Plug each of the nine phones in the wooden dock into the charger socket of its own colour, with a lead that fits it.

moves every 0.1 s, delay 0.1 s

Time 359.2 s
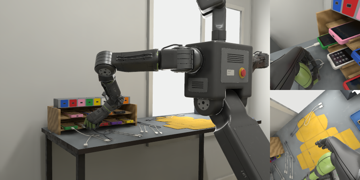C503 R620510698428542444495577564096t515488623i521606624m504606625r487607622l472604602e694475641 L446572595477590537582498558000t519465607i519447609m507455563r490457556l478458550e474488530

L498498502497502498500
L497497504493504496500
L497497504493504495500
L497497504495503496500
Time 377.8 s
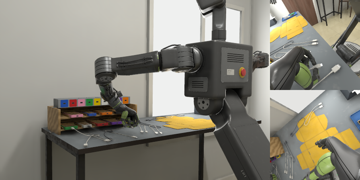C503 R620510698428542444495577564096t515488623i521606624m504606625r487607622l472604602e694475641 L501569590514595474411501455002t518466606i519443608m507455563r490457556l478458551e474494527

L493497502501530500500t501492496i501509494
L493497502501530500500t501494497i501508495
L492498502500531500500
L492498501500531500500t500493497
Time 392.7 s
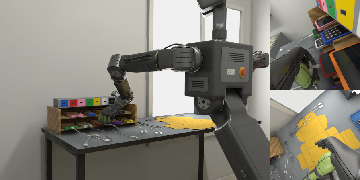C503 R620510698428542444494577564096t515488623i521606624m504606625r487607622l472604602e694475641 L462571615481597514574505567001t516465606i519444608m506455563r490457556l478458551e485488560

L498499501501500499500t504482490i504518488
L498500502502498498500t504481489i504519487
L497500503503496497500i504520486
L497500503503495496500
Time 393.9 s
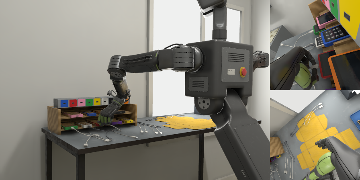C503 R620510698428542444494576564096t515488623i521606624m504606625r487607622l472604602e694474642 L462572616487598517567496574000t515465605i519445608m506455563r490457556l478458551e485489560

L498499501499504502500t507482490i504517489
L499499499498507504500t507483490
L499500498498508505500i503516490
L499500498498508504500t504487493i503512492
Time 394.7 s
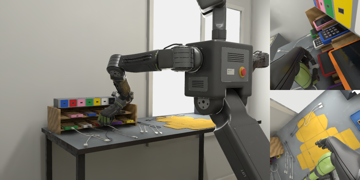C503 R620510698428542444495577564096t515488623i521606624m504606625r487607622l472604602e694475641 L462572615482597515576504565003t516467606i518442608m506455563r490457556l478458551e484488559

Lt500507500i499492499m500501505r500502504l500501504
Lt501504500i499494500m500502507l500501503
Lt502500500m500502507r500502507l501502506
Lm500500506r500500504l500500503
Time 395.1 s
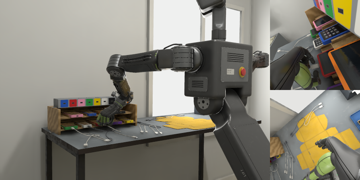C503 R620510698428542444495577564096t515488623i521606624m504606625r487607622l472604602e694475641 L462572615482597515576504565011t516473606i518435608m506457568r490459559l478460554e484488559

L501499496m500499504r500500504l500500503
L503499494500501500500i500501500m500499503l500500502
L505499490500502500500r500500502
L507500488500503500500r500500502
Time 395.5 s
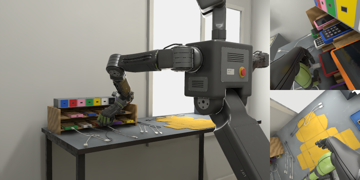C503 R620510698428542444494577564096t515488623i521606624m504606625r487607622l472604602e694475641 L463572613482597515577504564010t518471606i518436608m506457574r490459564l478460558e483488557

L505500491l501500501
Lr500501501
hold
Lt500496500i500503500l500501501
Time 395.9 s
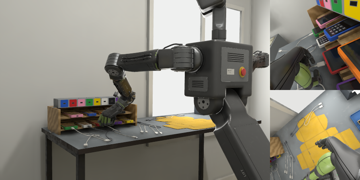C503 R620510698428542444494577564096t515488623i521606624m504606625r487607622l472604602e694475641 L465572611482597516578504562009t518471606i518436608m506457574r490460566l479460559e482487556

Lt500496499i501504498r500500499l500501500
Lt500497500i500503500r500499500
Lt500496498i501505498m500500499r500500499l500500499
Lt500500501i500500501m500500501r500500501l500500501
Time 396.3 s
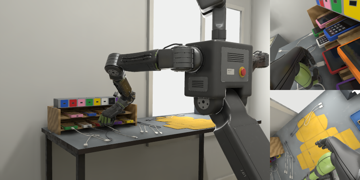C503 R620510698428542444495577564096t515488623i521606624m504606625r487607622l472604602e694475641 L465572611483597516578504562003t518466606i518440607m506457574r490460566l479461559e482487556

Lt501496498i501505498m500500499r500500499l500499499
Lt500501501i500498501m500500501r500500501l500500501
hold
Li499497501
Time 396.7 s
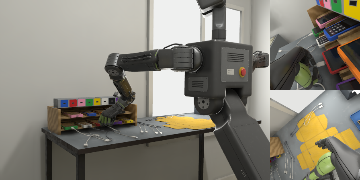C503 R620510698428542444494577564096t515488623i521606624m504606625r487607622l472604602e694475641 L465572611483597516578504562002t518465606i519440607m506457574r490460566l478461560e482487556

hold
hold
L500499499506502503500
L501500499512504506500
L501500498514505507500
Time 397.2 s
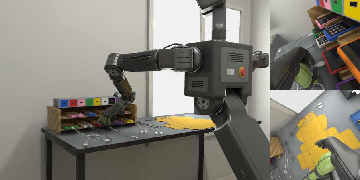C503 R620510698428542444494577564096t515488623i521606624m504606625r487607622l472604602e694475641 L465572611480595522579503561003t518466606i518439608m506457574r490460567l478461560e481487553

L501500499514504507500
L501500499509503504500
L500500499
L500499499500500500500
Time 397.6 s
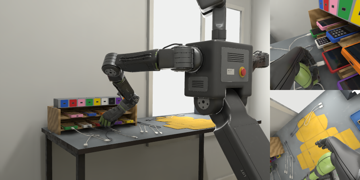C503 R620510698428542444494577564096t515488623i521606624m504606625r487607622l472604602e694475641 L465572612474589537582500557003t518466606i518439608m506457574r490460567l478461560e479488550

Lt500495500i501505500
hold
hold
L499499499i500505500
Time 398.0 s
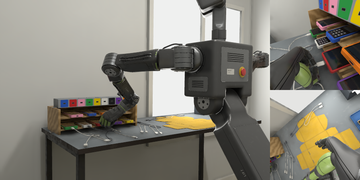C503 R620510698428542444494577564096t515488623i521606624m504606625r487607622l472604602e694475641 L465572612474589537582500557000t518463606i519443608m506457574r490460567l478461560e479488550

Li500505500
Lt500499500
Lt500503500i501505499
Li501505499
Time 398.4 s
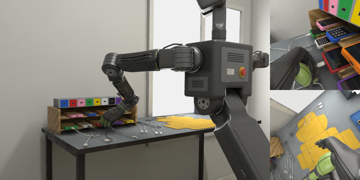C503 R620510698428542444494577564096t515488623i521606624m504606625r487607622l472604602e694475641 L465572612474589537582500557000t518462607i519447609m506457574r490460567l478461560e479488550

Li501505498
Lt500496499i500502498r500500499l501500499
Lt500493498i500504497m500500497r500500497l501499498
Li501504497l501500497
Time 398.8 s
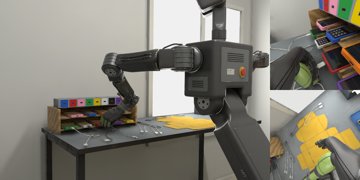C503 R620510698428542444494577564096t515488623i521606624m504606625r487607622l472604602e694475641 L465572612474589537582500557000t518464606i519449608m506457574r490460566l479461560e479488550

Lt500495498m500500497r500500497l501500497
L499500501t501495498i501505497m500500497r500500497l501500497
L498500503m500500497r500500497
L497500506m500500497r500500497l500500498
